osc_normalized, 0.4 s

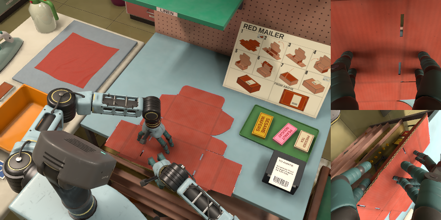R 369 -8 889, 35 48 -80, 47 65 59, 52, tips 19 -34 131, 19 34 131, -19 34 131, -19 -39 131. L 498 83 834, 1 0 -100, 0 100 0, 112, tips 19 65 131, 19 -67 131, -19 -67 131, -19 66 131. Base. Camera -118 -341 2011, 52 31 -79, 48 -88 -3

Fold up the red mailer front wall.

[0.321, -0.028, -0.085, -0.053, 0.035, 0.213, 0.08, 0.000, 0.000, 0.000, 0.000, 0.000, 0.000, 0.000, 0.000, 0.000, 0.000, 0.019, -0.006, 0.000, 0.000, 0.000, 0.000, 0.000, 0.000, -0.80, -0.002, 0.006, -0.001, 0.000, 0.007, 0.006, 0.000, 0.007, 0.003, 0.000, 0.000, 0.000, 0.000, 0.000, 0.000]
